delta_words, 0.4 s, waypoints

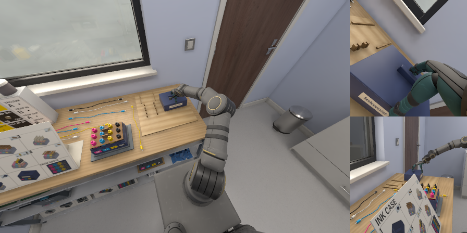R -8 623 695, -5 99 13, -32 -14 94, 81, tips 12 -10 103, 20 84 105, 5 85 105. Base. Camera 710, 0 78 63, 100 0 0

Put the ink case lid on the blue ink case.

R left 7 up 26 away 21 tipnear 5 ccw 2 tipright 2 close 22t501518502i500491501m501491500 B500500500
